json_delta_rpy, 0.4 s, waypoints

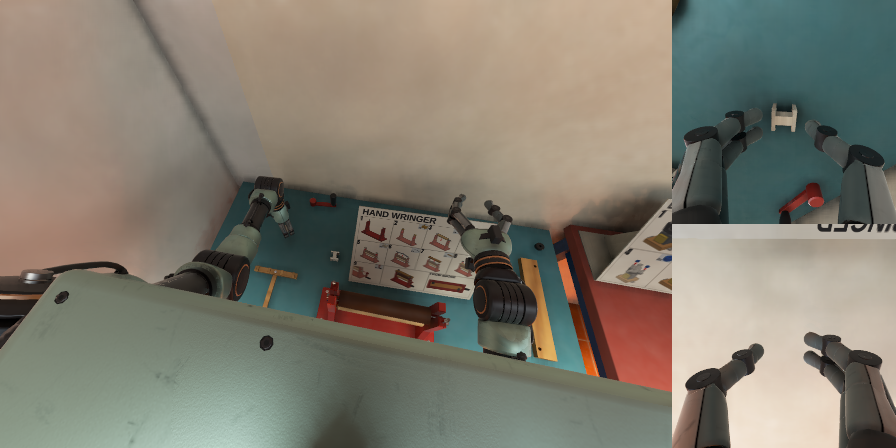R 481 -242 394, 98 2 -19, -3 100 -6, 44, tips 0 -31 146, 12 30 147, -12 30 146. L 515 292 45, 0 0 -100, 76 65 -1, 47, tips 0 33 146, 12 -32 147, -12 -31 147. Base. Camera 117 13 859, 48 9 -87, 19 -98 0

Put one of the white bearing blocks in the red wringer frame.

{"right": {"position": {"x": 0.0, "y": -0.5, "z": 0.0}, "thumb": {"thumb_x": 0.0, "thumb_y": -0.1, "thumb_z": 0.0}, "index": {"index_x": 0.0, "index_y": 0.6, "index_z": -0.1}, "middle": {"middle_x": 0.0, "middle_y": 0.1, "middle_z": -0.1}}, "left": {"position": {"x": 0.0, "y": 0.0, "z": -16.0}, "rotation": {"roll": 0.0, "pitch": -0.1, "yaw": 0.0}, "thumb": {"thumb_x": 0.0, "thumb_y": 0.3, "thumb_z": 0.1}, "index": {"index_x": 0.0, "index_y": 0.3, "index_z": 0.3}, "middle": {"middle_x": 0.0, "middle_y": -0.3, "middle_z": 0.1}}, "base": {"forward": -1.0, "left": -1.0, "turn_left": 0.0}}
